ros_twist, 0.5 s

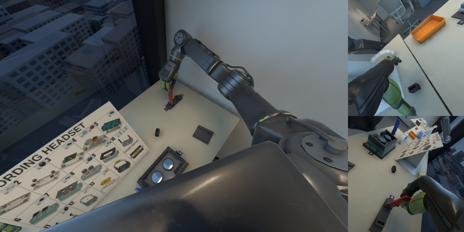R 533 -164 145, 0 0 -100, -49 87 0, 2, tips 15 37 124, 23 55 125, 6 54 125, -10 40 61, -21 40 55. L 229 541 76, 2 0 -100, 88 48 1, 96, tips 15 35 107, 21 -129 108, 4 -130 109, -12 -130 105, -30 -122 87. Base. Head -20 58. Camera 88 -21 622, 50 -18 -85, -34 -94 0

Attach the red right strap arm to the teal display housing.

right_twist: {linear: {x: 0.000, y: 0.000, z: 0.009}, angular: {x: 0.00, y: 0.00, z: 0.00}}
right_gripper: {position: 0.000}
right_thumb: {thumb_x: 0.000, thumb_y: 0.000, thumb_z: 0.000}
right_index: {index_x: 0.000, index_y: 0.000, index_z: 0.000}
right_middle: {middle_x: 0.000, middle_y: 0.000, middle_z: 0.000}
right_ring: {ring_x: 0.000, ring_y: 0.002, ring_z: -0.004}
right_little: {little_x: -0.001, little_y: 0.001, little_z: -0.004}
left_twist: {linear: {x: 0.000, y: 0.000, z: 0.000}, angular: {x: 0.00, y: 0.00, z: 0.00}}
left_gripper: {position: 0.096}
left_thumb: {thumb_x: 0.000, thumb_y: 0.000, thumb_z: 0.000}
left_index: {index_x: 0.000, index_y: 0.000, index_z: 0.000}
left_middle: {middle_x: 0.000, middle_y: 0.000, middle_z: 0.000}
left_ring: {ring_x: 0.000, ring_y: 0.000, ring_z: 0.000}
left_little: {little_x: 0.000, little_y: 0.000, little_z: 0.000}
cmd_vel: {linear: {x: 0.000, y: 0.000}, angular: {z: 0.000}}
head: {pan: 0.00, tilt: 0.00}
